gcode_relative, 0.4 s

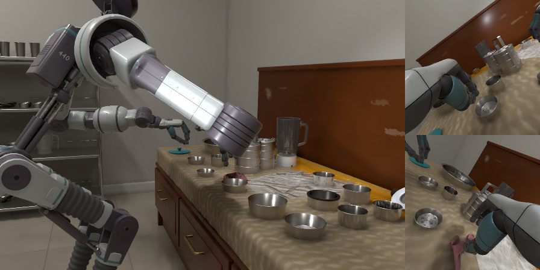R 635 -173 667, 23 11 -97, 87 42 26, 56, tips 22 20 154, 30 96 155, 6 96 155. L 662 200 685, 48 -19 -86, -79 33 -52, 0, tips 19 -53 150, 32 -62 154, 5 -64 154. Base. Camera -407 -1282 1012, 62 77 -16, 78 -62 1

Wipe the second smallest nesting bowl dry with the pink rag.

T1 G91 G1 X-2.2 Y0.7 Z7.3 A0.7 B-1.6 C-14.7 S55.7
T2 M100 (thumb) -2.2 11.0 5.2
T2 M100 (index) 1.4 -8.1 3.5
T2 M100 (middle) -1.2 -3.7 2.6
